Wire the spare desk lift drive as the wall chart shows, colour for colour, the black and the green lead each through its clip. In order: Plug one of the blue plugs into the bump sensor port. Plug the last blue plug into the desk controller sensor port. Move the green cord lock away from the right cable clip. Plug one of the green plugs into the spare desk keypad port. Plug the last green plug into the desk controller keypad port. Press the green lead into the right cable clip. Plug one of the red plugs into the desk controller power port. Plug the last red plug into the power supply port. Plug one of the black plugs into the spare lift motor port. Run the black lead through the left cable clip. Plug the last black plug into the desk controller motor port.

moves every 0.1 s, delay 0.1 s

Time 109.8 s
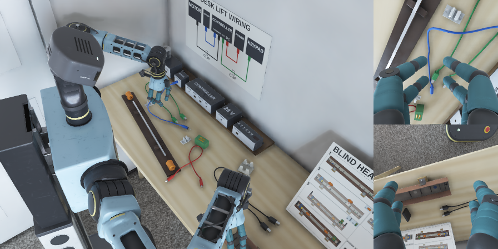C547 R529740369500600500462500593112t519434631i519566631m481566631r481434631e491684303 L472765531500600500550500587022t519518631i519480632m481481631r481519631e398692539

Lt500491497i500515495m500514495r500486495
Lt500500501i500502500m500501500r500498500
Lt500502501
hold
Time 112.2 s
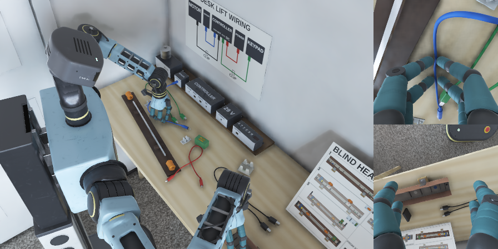C547 R529740369500600500462500593112t519434631i519566631m481566631r481434631e491683303 L473785526500600500551500586004t519509631i519489631m481490631r481511631e406694540

Lt500496500i500499500m500504500r500495500
Lt500495500m500505500r500495500
Lt500495500m500505500r500494500
Lt500496498i500507498m500507497r500492497
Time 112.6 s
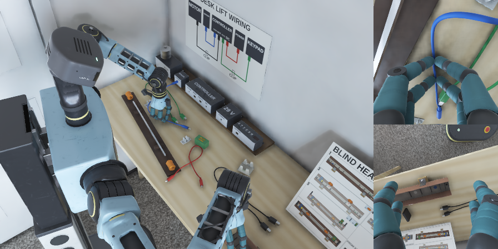C547 R529740369500600500462500593112t519434631i519566631m481566631r481434631e491683303 L473784527501600500551499586000t519506631i519490631m481492631r481508632e406694540

Lt500487492i500523489m500522488r500477488
Lt500479486i500535479m500533477r500465477
Lt500477484i500536475m500536473r500463473
Lm500535474
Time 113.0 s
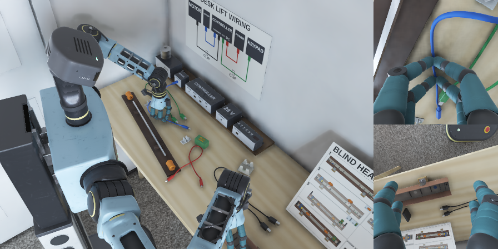C547 R529740369500600500462500593112t519434631i519566631m481566631r481434631e491683304 L473785527501600500551499586000t519502630i519491631m481494631r481508631e406694540

Lt500478485
Li500534476
hold
hold
L498498499
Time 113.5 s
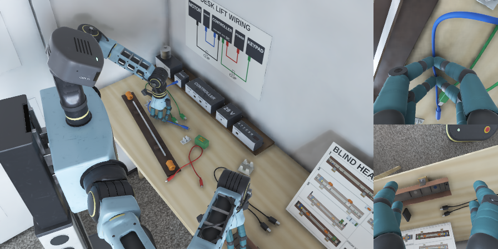C547 R529740369500600500462500593112t519434631i519566631m481566631r481434631e491683303 L473785527501600500551499586000t519502630i519492630m481496631r481506631e406694540

L497489499500502501500
L496482498500512501500
L496476498500523500500
L494478496500533500500
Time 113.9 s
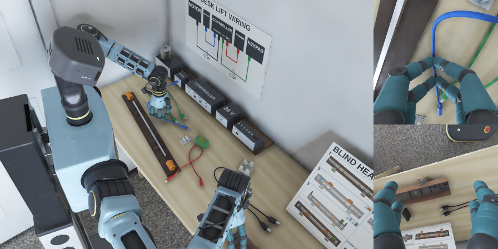C547 R529740370500600500462500593112t519434631i519566631m481566631r481434631e491684303 L472782526500600500556500583000t519502630i519492630m481496631r481506631e405694540

L495484495500537500500
L496497496500531500500
L497509497500520500500
L498516499500510500500e508500502
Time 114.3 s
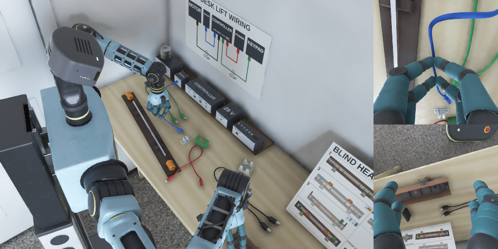C547 R529740369500600500462500593112t519434631i519566631m481566631r481434631e491684303 L471778525500600500581500558000t519502630i519492630m481496631r481506631e401693540

L499516499e509499501
L499514500
L499513500
hold
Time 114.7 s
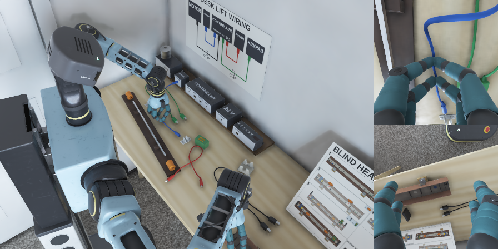C547 R529740369500600500462500593112t519434631i519566631m481566631r481434631e491684303 L471783525500600500585500553000t519502630i519492630m481496631r481506631e404693540

hold
hold
L499501499
hold
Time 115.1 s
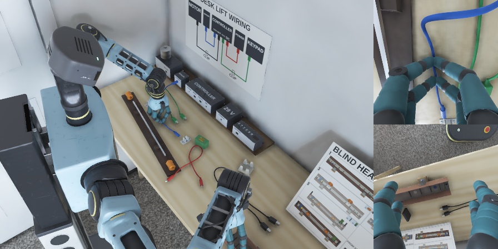C547 R529740369500600500462500593112t519434631i519566631m481566631r481434631e491684303 L471784525500600500585500553000t519502630i519492630m481496631r481506631e405694540

hold
hold
hold
Lt500481487i500531479m500530478r500469478
Lt500496496i500514492m500512491r500486491
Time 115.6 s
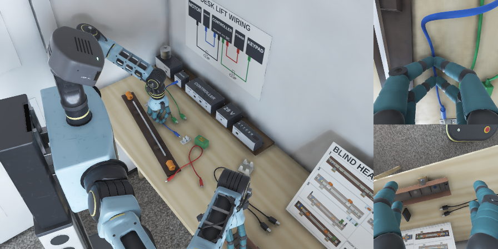C547 R529740369500600500462500593112t519434631i519566631m481566631r481434631e491684303 L471785525500600500585500553000t519502630i519492630m481496631r481506631e405694540

Lt500514500i500493499m500490499r500509499
Lt500517501i500485501m500482500r500517500
Lt500520501i500482501m500480501r500520501
Lt500512501i500488501m500487501r500513501
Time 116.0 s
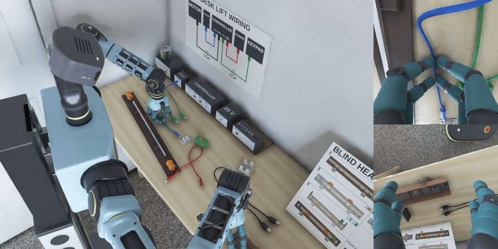C547 R529740369500600500462500593112t519434631i519566631m481566631r481434631e491684303 L471785525500600500585500553008t519512630i519488629m481489630r481511630e405694540

Lt500505501i500495501m500495501r500505501
hold
L499495500t500499500
L499487500t500497499i500504499m500504499r500495499
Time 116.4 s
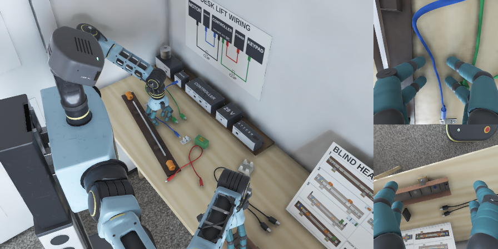C547 R529740369500600500462500593112t519434631i519566631m481566631r481434631e491684303 L471785525500600500585500553031t519524631i519477631m481477631r481524631e405694540

L500474500t500499500i500500499m500501500r500499500
L500460500i500499500m500499500
L499447500m500498500r500502500
L499435499m500499500
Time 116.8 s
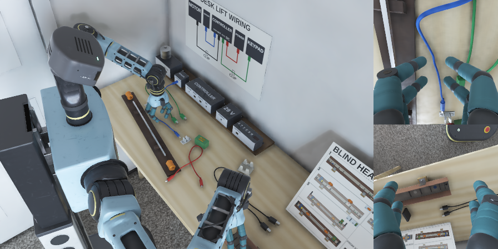C547 R529740369500600500462500593112t519434631i519566631m481566631r481434631e491684303 L471778525500600500584500553028t519522631i519478630m481478631r481522631e402693540

L499433499
L499439500
L499455500
L499473500
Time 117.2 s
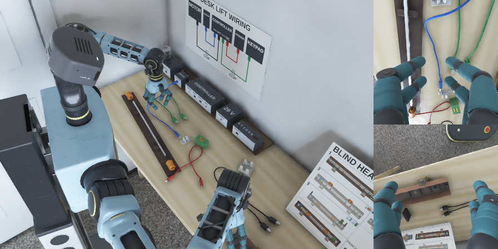C547 R529740369500600500462500593112t519434631i519566631m481566631r481434631e491684303 L471759525501600500584499554030t519523631i519477631m481477631r481523631e396692539

hold
hold
hold
hold
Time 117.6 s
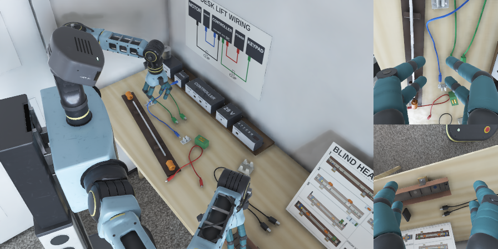C547 R529740369500600500462500593112t519434631i519566631m481566631r481434631e491684303 L471752525500600500585500553030t519523631i519477631m481477631r481523631e395691539

Lt500501500
Lt500507502i500494502m500494502r500506502
Lt500520504i500480504m500480504r500520504
Lt500532502i500467502m500466502r500534502
Lt500533498i500465498m500463498r500537498
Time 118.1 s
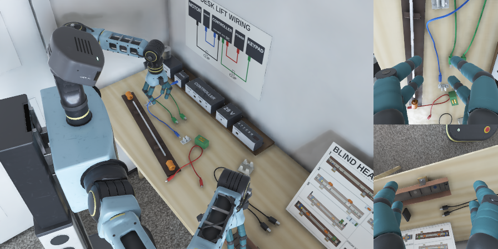C547 R529740369500600500462500593112t519434631i519566631m481566631r481434631e491684303 L471752525500600500585500553053t519535635i519466634m481467634r481533634e396691539

Lt500525496i500473496
hold
hold
hold
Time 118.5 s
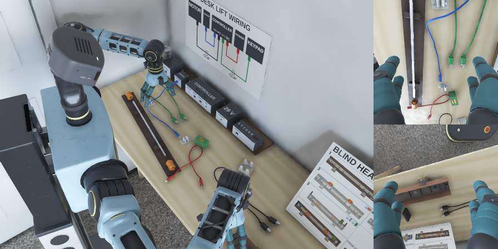C547 R529740369500600500462500593112t519434631i519566631m481566631r481434631e491684303 L471752525500600500585500553112t519565631i519436631m481436631r481564631e396691539

L505507493t500494500i500506500m500506500r500495500
L511516486501499501500t500488500i500512500m500512500r500488500
L520529477502497501500t500489500i500512500m500512500
L527538470502496501500t500489500i500511500m500511500r500489500
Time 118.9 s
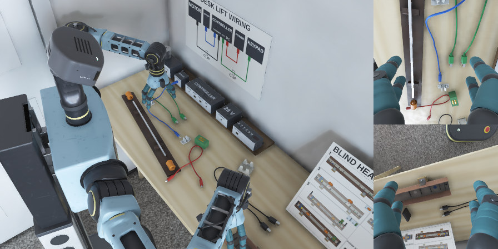C547 R529740369500600500462500593112t519434631i519566631m481566631r481434631e491684303 L473755523500600500584500554099t519557632i519442632m481443632r481558632e398691539

L531544466502496501500t500489500i500511500m500511500r500489500e559497502
L531546464t500489497i500511497m500511496r500489497
L527541468501498500500t500490491i500511492m500511491r500489492
L521534474t500485483i500514485m500514484r500487485
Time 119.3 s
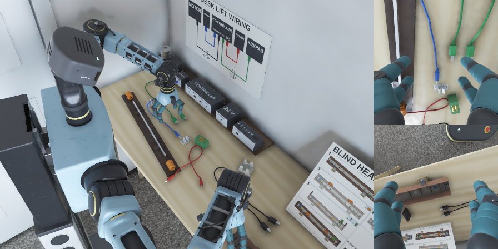C547 R529740369500600500462500593112t519434631i519566631m481566631r481434631e491684303 L482768513497600503582501557073t519544630i519455630m481456630r481545630e414690540

L513522483t500486483i500515483m500515483r500485483
Lt500488487i500513486m500512487r500487486
L502505496t500491493i500509490m500509491r500490490
Lt500491496i500508494m500509495r500491494
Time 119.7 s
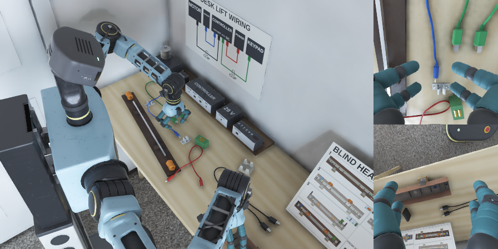C547 R529740369500600500462500593112t519434631i519566631m481566631r481434631e490684303 L487775508497600503582500558040t519527612i519472613m481472613r481529613e425691539

Lt500497498i500508497m500508497r500492497
Lt500496500i500503499m500503499r500497499
Lt500499500i500501499m500501499r500499499
Lt500495498i500505497m500505497r500495497
Lt500498498i500504498m500504498r500496498
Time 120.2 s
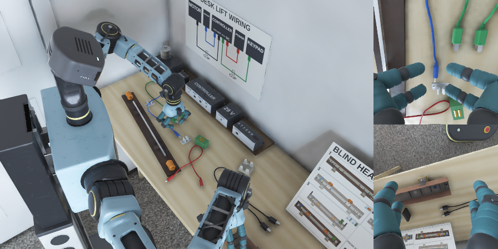C547 R529740369500600500462500593112t519434631i519566631m481566631r481434631e490684303 L487776508498600503582500558026t519521609i519478609m481479609r481522609e425692539

Lt500495497i500509496m500509496r500491496
Lt500501501i500500501m500499501r500500501
Li500498502m500498502r500502502
hold
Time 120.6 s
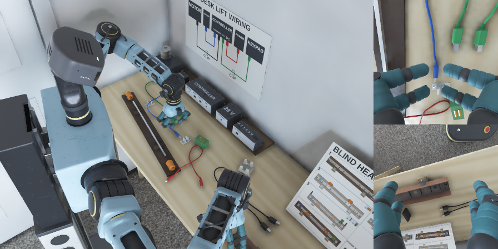C547 R529740369500600500462500593112t519434631i519566631m481566631r481434631e490684303 L487776508498600503582500558017t519517607i519484607m481484607r481516607e425692539

hold
hold
L499507500500501500500t500499499i500502499m500502499r500498499
L500515500500502500500t500497499i500505498m500505498r500495498
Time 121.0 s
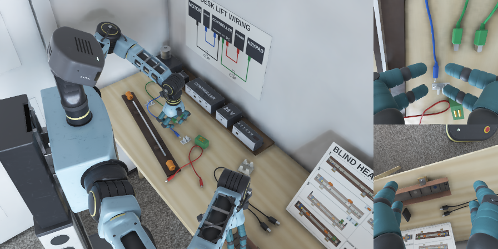C547 R529740369500600500462500593112t519434631i519566631m481566631r481434631e490684303 L487776508498600503582500558022t519519609i519481609m481481609r481519609e425692539

L500526500t500499500i500502499m500502499r500498499
L501533499500503500500t500497499i500504498m500504498r500496498
L500532499t500500501i500499501m500498501r500501501
L500528499
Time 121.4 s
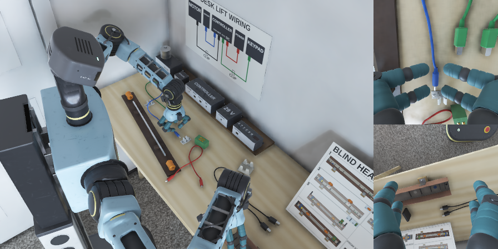C547 R529740369500600500462500593112t519434631i519566631m481566631r481434631e490684303 L487784508497600503583501556016t519517608i519485607m481485607r481515607e428694539

L499522499i500498502
L499518500m500499501
L499512500
Lr500501501
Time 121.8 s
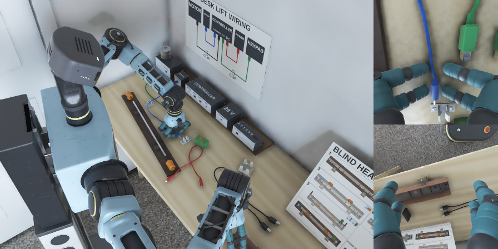C547 R529740369500600500462500593112t519434631i519566631m481566631r481434631e490684303 L488790507498600503584500555018t519517609i519483609m481483608r481516608e430697538

Lt500495501i500504501m500503502r500497502
Lt500496501i500504501
Lt500496501i500504501m500503502
Lt500496501i500504501m500503502r500497502
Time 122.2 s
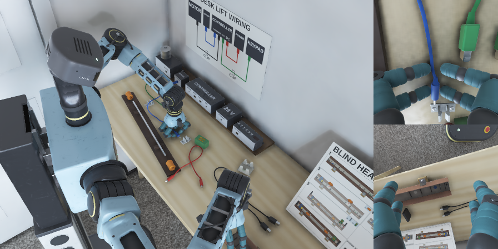C547 R529740369500600500462500593112t519434631i519566631m481566631r481434631e491684303 L488790507499600503584500555010t519513608i519487608m481486607r481514607e430697538

Lt500496501i500504501m500501502r500497502
Lt500496501i500504501m500498502r500502502
Lt500496501i500504501
Lt500496501i500504501
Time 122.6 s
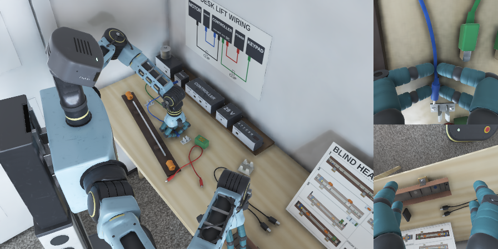C547 R529740369500600500462500593112t519434631i519566631m481566631r481434631e491684303 L488790507499600503584500555002t519508609i519491608m481487607r481512607e430697538

Lt500496501i500502501
Lt500499499i500502499m500501500r500498500
L497506500500500500500t499498498i500506496m500505498r500495498
Lt499496497i500508494m500508496r500492496
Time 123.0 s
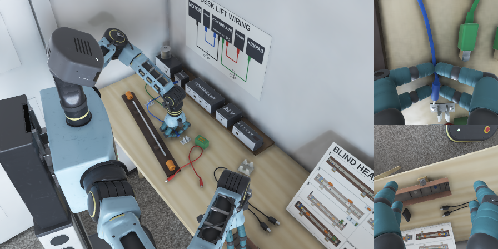C547 R529740369500600500462500593112t519434631i519566631m481566631r481434631e491684303 L488790507498600503584500555000t519507608i519491609m481487607r481513607e431697537

Li500508495m500507497
L498505501
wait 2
Lt500494495i500511492m500510494r500489494
Lt500491493i500516488m500514490r500485490
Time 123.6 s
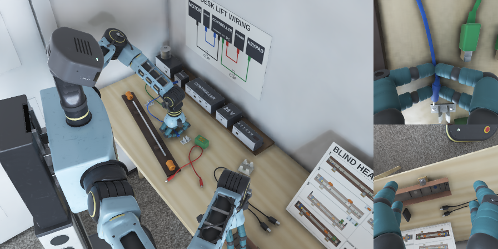C547 R529740369500600500462500593112t519434631i519566631m481566631r481434631e491684303 L488791507499600503584499555000t518506607i519492607m481489606r481511606e430697538

Li500515487r500485489
Lt500491493m500514490
L498503501i500514488
L498501501
L498500501
L498498501
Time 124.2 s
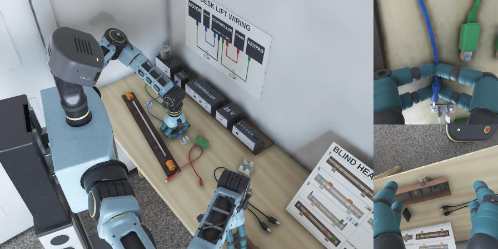C547 R529740369500600500462500593112t519434631i519566631m481566631r481434631e491684303 L488791507499600503584500555000t519505607i519494606m481489606r481511606e430697538

L498497500
L498496500
L498495500r500485489
L499494500m500515489
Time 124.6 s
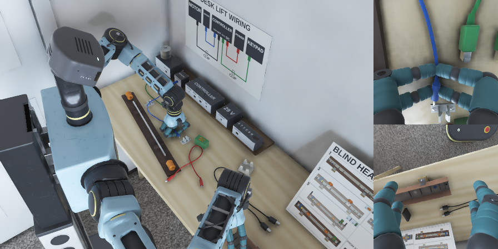C547 R529740369500600500462500593112t519434631i519566631m481566631r481434631e490684303 L487790508498600503584500555000t519505607i519494606m481489606r481511607e430697538

L499492500e501494500
L500489500
L499483500
L499476500500499500500m500515488
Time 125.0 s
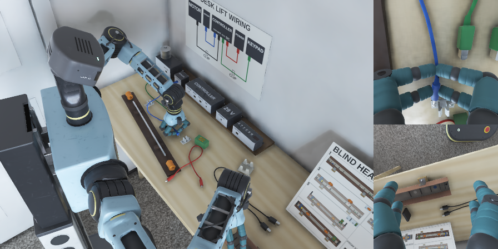C547 R529740369500600500462500593112t519434631i519566631m481566631r481434631e490684303 L487788508498600503584500555000t519505607i519494606m481489607r481511607e430696538

L498468503500491500500
L496464506500482500500
L494468509500471500500
L493474512500464500500
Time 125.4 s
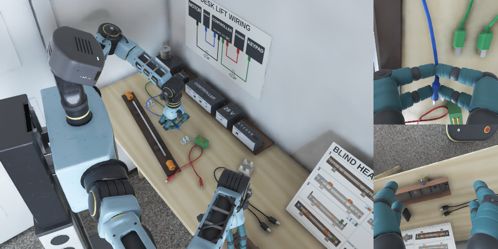C547 R529740369500600500462500593112t519434631i519566631m481566631r481434631e490684303 L487780508498600503580499561000t519505607i519494606m481489607r481511607e426693539

L493480513499459501500
L494483514499457501500
L494484513500457501500
Re500499500 L495485513500458500500e489495501
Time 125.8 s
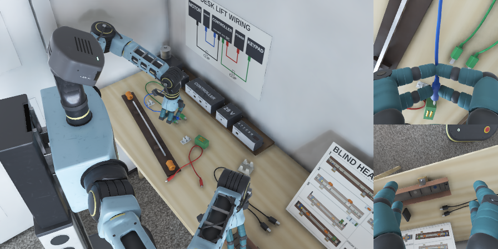C547 R529740369500600500462500593112t519434631i519566631m481566631r481434631e490684303 L485772512497600502549500587000t519505607i519494606m481489607r481511607e421691540

L496486511500463500500
L497489509500469500500
L498492506500480500500
hold
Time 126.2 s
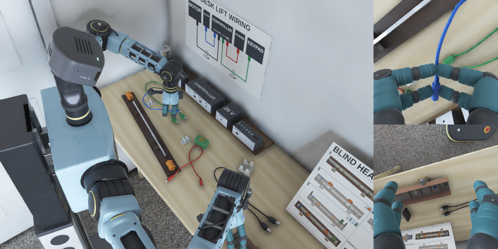C547 R529740369500600500462500593112t519434631i519566631m481566631r481434631e490684303 L484768516497600500506500600000t519505607i519494606m481489607r481511607e417690540

hold
hold
Lt500491493
hold
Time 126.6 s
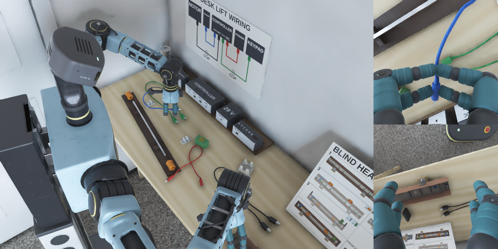C547 R529740369500600500462500593112t519434631i519566631m481566631r481434631e490684303 L484767517497600500500500600000t519505607i519495606m481489607r481511607e416690540

hold
Lr500484487
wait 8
L498499509499493501500
L498497521498485502500
L497495536496474504500
L496494548494466505500
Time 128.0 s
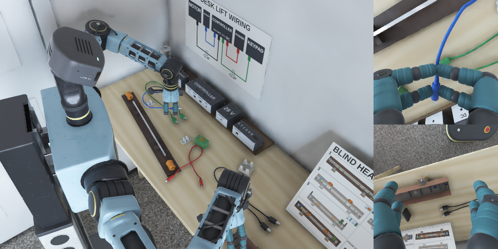C547 R529740369500600500462500593112t519434631i519566631m481566631r481434631e490684303 L484767518496600500497500600000t519505607i519495606m481489607r481511607e416690540

L495493556493461505500
L496495559492460504500
L501505558493463503500
L507517553494469502500
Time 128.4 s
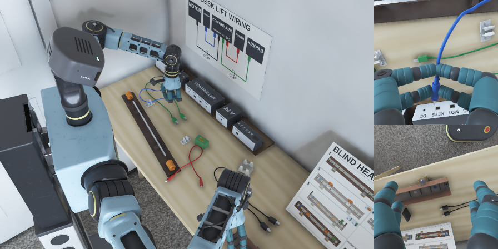C547 R529740369500600500462500593112t519434631i519566631m481566631r481434631e490684303 L483765534493599489458506590000t519505607i519495606m481489607r481511607e413691540

L514531543496479501500t500491493
L518541531e537510496
L517542520500495500500e535511494
L514536513
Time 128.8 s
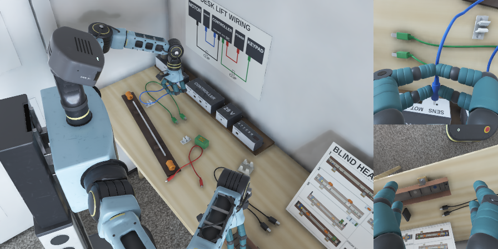C547 R529740370500600500462500593112t519434631i519566631m481566631r481434631e490684303 L486772549494598481434511575000t519505607i519495606m481489607r481511607e419693540

L508524507
L504513503
hold
hold
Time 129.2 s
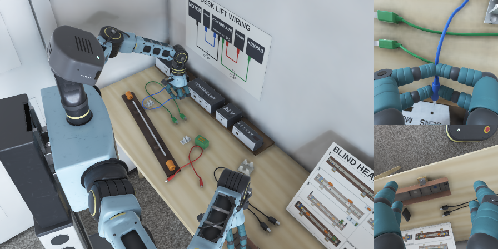C547 R529740370500600500462500593112t519434631i519566631m481566631r481434631e490683303 L489781552494598481433510573000t519505607i519495606m481489607r481511607e427696539

L500500499
hold
hold
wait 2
L503500503500501500500
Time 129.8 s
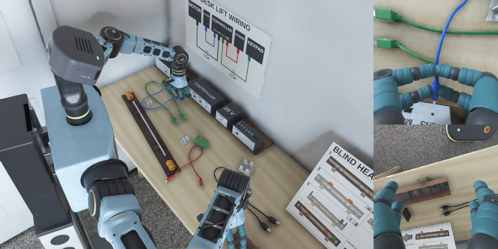C547 R529740369500600500462500593112t519434631i519566631m481566631r481434631e490683303 L490782552495598482433510574000t519505607i519495606m481489607r481511607e427696538

L507501506
L510501507
L509500506
L506500504500500500500
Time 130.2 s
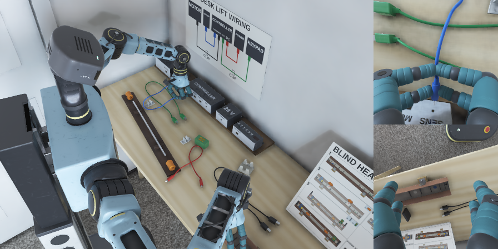C547 R529740369500600500462500593112t519434631i519566631m481566631r481434631e490683303 L491783554494598481434510574000t519505607i519495606m481489607r481511607e430697538

hold
hold
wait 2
L501499500
L502499501
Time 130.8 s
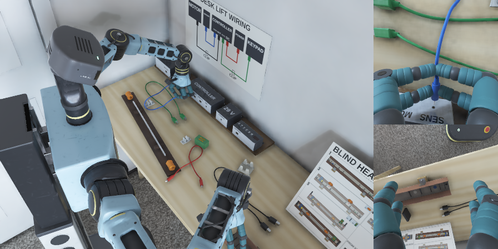C547 R529740369500600500462500593112t519434631i519566631m481566631r481434631e490683303 L493783555494598481434510574000t519505607i519495606m481489607r481511607e432698537

L503499502
L503499502
hold
hold
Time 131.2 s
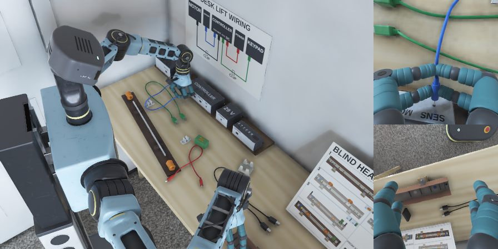C547 R529740369500600500462500593112t519434631i519566631m481566631r481434631e490683303 L494783555494598481434510574000t519505607i519495606m481489607r481511607e433698537

hold
hold
L501499501
L502499502
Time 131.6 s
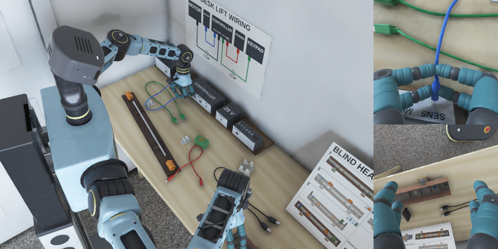C547 R529740369500600500462500593112t519434631i519566631m481566631r481434631e490683303 L494783556494598481434510574000t519505607i519495606m481489607r481511607e434698536

L504499503
L504500504
L504500503
hold
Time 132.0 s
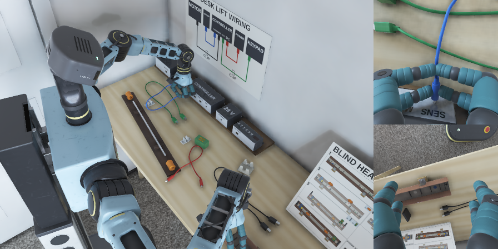C547 R529740369500600500462500593112t519434631i519566631m481566631r481434631e491683303 L495782556494598481434510574000t519505607i519495606m481489607r481511607e435698536

hold
hold
L503500502
L505500504
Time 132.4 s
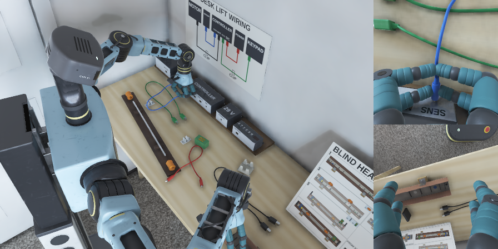C547 R529740369500600500462500593112t519434631i519566631m481566631r481434631e491683303 L496783557494598481434510574000t519505607i519495606m481489607r481511607e436699536

L507499505
L508499506
hold
hold
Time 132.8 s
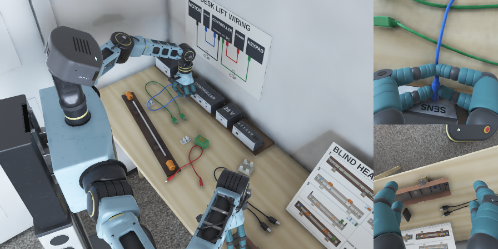C547 R529740369500600500462500593112t519434631i519566631m481566631r481434631e491683303 L497783557494598482434510574000t519505607i519495606m481489607r481511608e438699535

hold
hold
L503500502
L501500501
